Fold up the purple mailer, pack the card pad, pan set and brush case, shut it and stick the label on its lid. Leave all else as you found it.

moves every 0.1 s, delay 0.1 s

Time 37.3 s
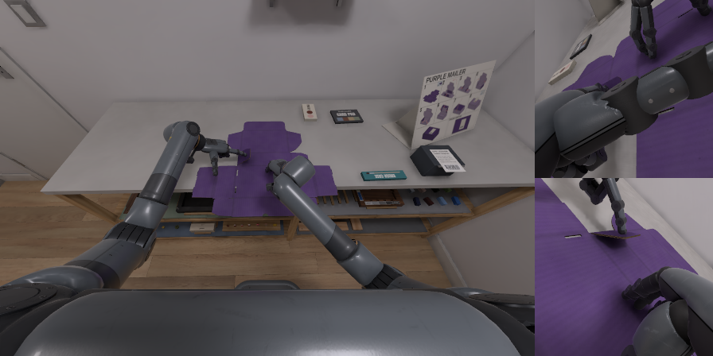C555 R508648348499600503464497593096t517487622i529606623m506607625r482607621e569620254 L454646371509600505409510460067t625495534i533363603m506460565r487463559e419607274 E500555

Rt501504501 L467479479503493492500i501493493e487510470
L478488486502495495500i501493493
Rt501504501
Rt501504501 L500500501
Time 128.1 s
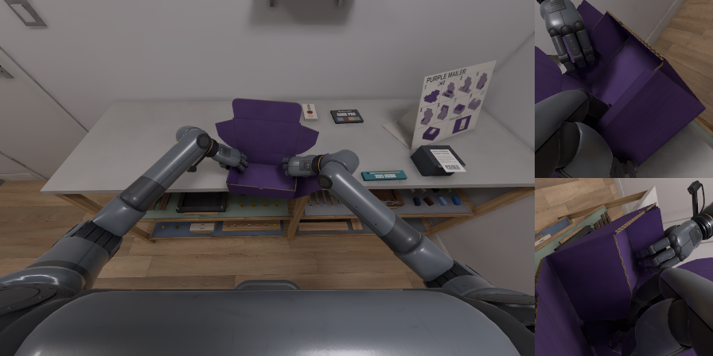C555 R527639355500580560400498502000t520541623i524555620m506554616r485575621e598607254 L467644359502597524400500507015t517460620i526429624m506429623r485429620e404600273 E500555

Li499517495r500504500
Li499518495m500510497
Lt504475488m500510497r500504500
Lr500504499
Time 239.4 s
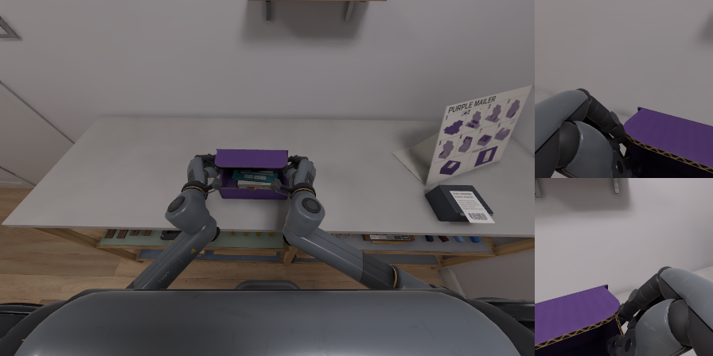C555 R517617340459559569566467568007t519536624i525566628m506552623r487556621e594612241 L459617341544559567563533430007t520464624i525434628m506447624r486441621e408611215 E500555

R499522494507490497500 L501522494508509503500
R498516497504493497500 L503517496504507502500
Li499516496r500501500
L503505501e491497504
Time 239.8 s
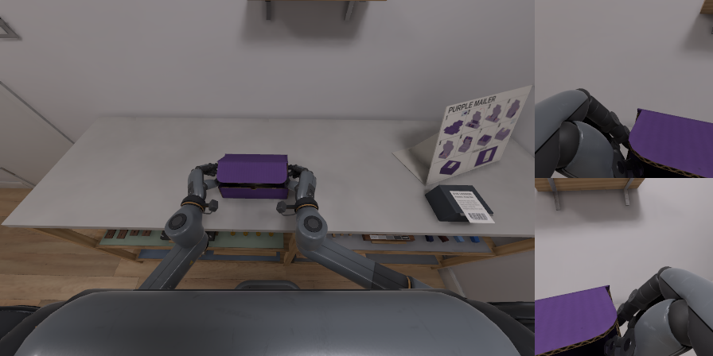C555 R518623338455554572559458569010t521534625i525567628m506553624r487556621e598610238 L458622339547553570558542430010t520466624i525434628m506446624r486442621e413611208 E500555

Le490497505
hold
Rt497507498i499488497
R498503501t499502499i500496499 L502504501
R499503501t500499500i500501500r500501500e507495504 L501504501
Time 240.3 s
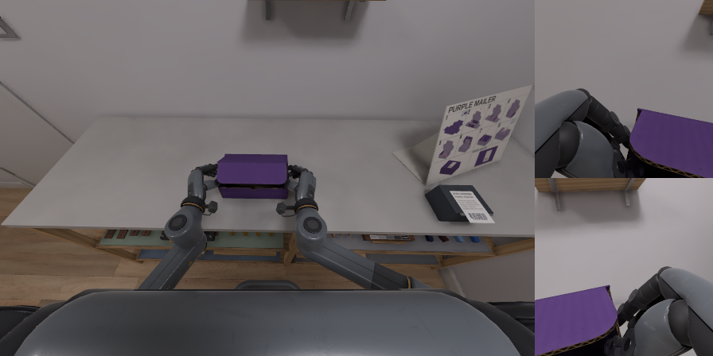C555 R518623338455553572559458569010t521534625i525567628m506553624r487556621e598610238 L458622339547553570557542430010t521466624i525434628m506446624r487443621e412611208 E500555

Rt500499500i500501500m500502500r500502500e507495504
R500502502t500498500i500502500m500503500r500503500 L501504501
Rt499497500i500502500m500504500r500503500
Rt499495499i500505498m500507500r499506500
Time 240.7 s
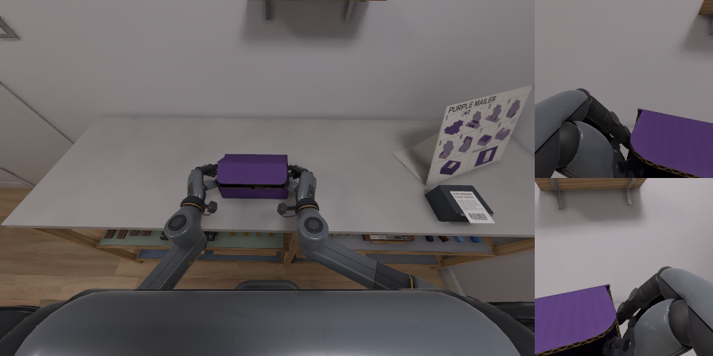C555 R518623338454554570558458570014t522531625i525569628m506555624r486558621e600608239 L458622339548553570557542429010t521467625i525434628m506446624r487443621e412610208 E500555

Rt497490499i501508498m500512501r499510500
R500501500500499500500t496487499i501509496m500514501r499513500
R501500494t497485499i501510497m500518500r499517501
R504499488t498484500i501510499m500519500r498519500
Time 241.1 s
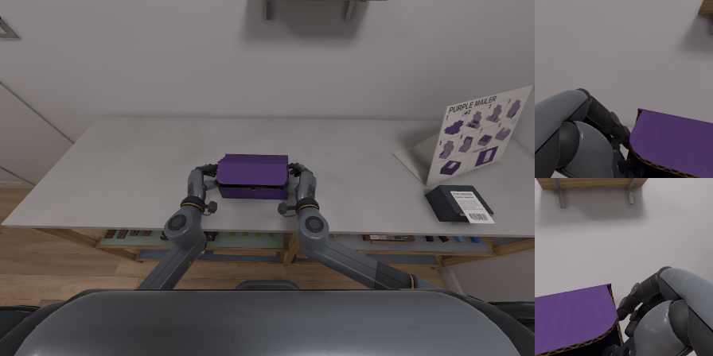C555 R518624337454555570557458571031t519523624i526576625m506566624r486568621e600608238 L458622339548553570557542429009t521467625i525435628m506446624r487443621e412610208 E500555

R508496485t499484500i501512501m500518500r498518500
R514493484t499490500i501508501m500513500r499511500
R524491484
R530489487499500499500
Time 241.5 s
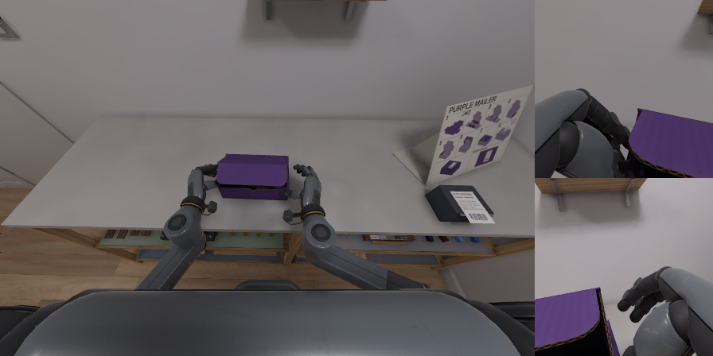C555 R521622331453555570557458571066t517505624i527589625m506587625r484589621e604605233 L458622339548553570557542429010t521467625i525435628m506446624r487443621e412610208 E500555

R526479499495500495500e523474499
R516468513491499489500e516482519
R498466524489494482500e506492542
R482470529489489477500e498497560
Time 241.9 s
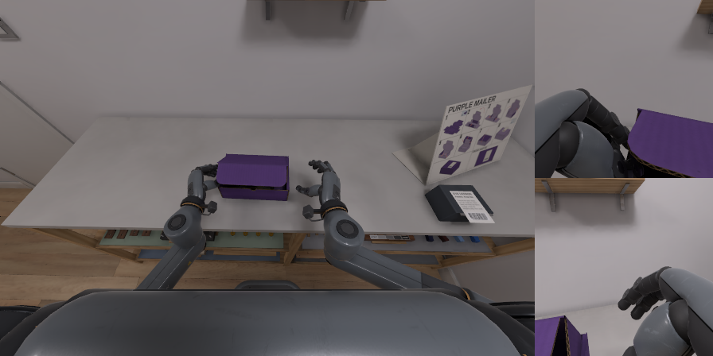C555 R532611332459566563551459576069t517504624i527590625m506590624r484590621e614594238 L458622339548553570556542429009t521467625i525435628m506446624r487443621e411610208 E500555

R473473525491487479500e492497563
R469474517493485482500
R464477509494483484500
R460481504494482484500
